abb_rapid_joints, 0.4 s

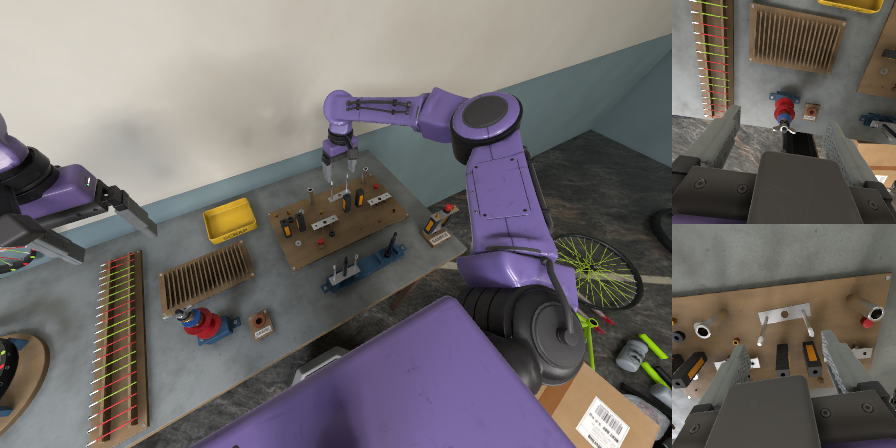R joints 113 36 49 69 -36 -87 42, 614 -300 117, -1 0 -100, 10 -99 0, 82. L joints 161 35 36 107 -11 -96 69, 443 201 312, 0 0 -100, 0 -100 0, 94. Torso joints 743. Base. Head -27 55. Camera 115 -33 620, 52 -26 -82, -45 -89 0
T_ROB_R: MoveAbsJ [113.1,36.3,49.1,69.4,-36.4,-87.3,41.9], vmax, fine, tool0;
T_ROB_R: g_MoveTo 82.1;
T_ROB_L: MoveAbsJ [160.8,35.4,36.3,106.9,-11.0,-96.3,68.9], vmax, fine, tool0;
T_ROB_L: g_MoveTo 94.0;
Set_torso [742.6];
Set_base [0.0,0.0,0.0];
Set_head [-26.9,54.6];

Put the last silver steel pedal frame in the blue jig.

T_ROB_R: MoveAbsJ [112.9,36.3,49.1,69.4,-36.5,-87.1,41.8], vmax, fine, tool0;
Set_base [0.1,0.0,0.0];
